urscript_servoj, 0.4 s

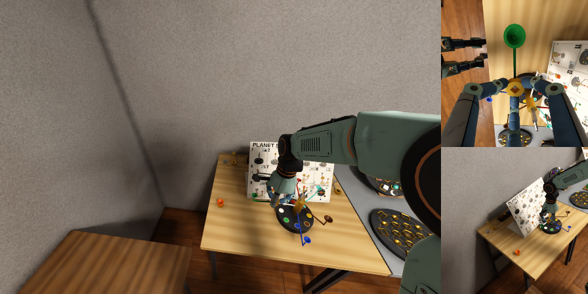R joints -8 14 108 -1 51 35, 435 60 209, -1 1 -100, 89 -45 -1, 27, tips 0 -21 146, 19 11 146, -19 11 146. Torso joints 288. Base. Camera 57 221 733, 79 10 -61, 12 -99 0
servoj([-0.1323, 0.2488, 1.8857, -0.0115, 0.8913, 0.6101])
rq_move(207)
set_thumb([0.000, -0.021, 0.146])
set_index([0.019, 0.011, 0.146])
set_middle([-0.019, 0.011, 0.146])
set_torso([0.288])
set_base([0.000, 0.000, 0.0000])

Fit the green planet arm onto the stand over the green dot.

servoj([0.0885, 0.3352, 1.6820, 0.0153, 1.0024, -0.2059])
rq_move(234)
set_thumb([0.000, -0.013, 0.143])
set_index([0.008, 0.005, 0.141])
set_middle([-0.008, 0.005, 0.141])
